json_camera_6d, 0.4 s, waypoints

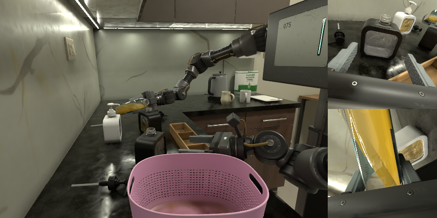R -152 -14 916, -83 25 -49, 27 96 3, 54. L 73 108 547, -90 6 44, 41 -23 88, 90. Camera 331, -3 -97 -25
{"right": {"position": [-0.152, -0.014, 0.916], "rotation": [-0.482, 0.109, 0.869, 0.275, 0.961, 0.032], "gripper": 0.054}, "left": {"position": [0.073, 0.108, 0.547], "rotation": [-0.149, -0.971, -0.185, 0.413, -0.231, 0.881], "gripper": 0.090}}

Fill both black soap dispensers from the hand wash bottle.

{"right": {"position": [-0.151, -0.015, 0.916], "rotation": [-0.484, 0.103, 0.869, 0.269, 0.963, 0.035], "gripper": 0.044}, "left": {"position": [0.073, 0.108, 0.547], "rotation": [-0.149, -0.971, -0.185, 0.413, -0.231, 0.881], "gripper": 0.090}}
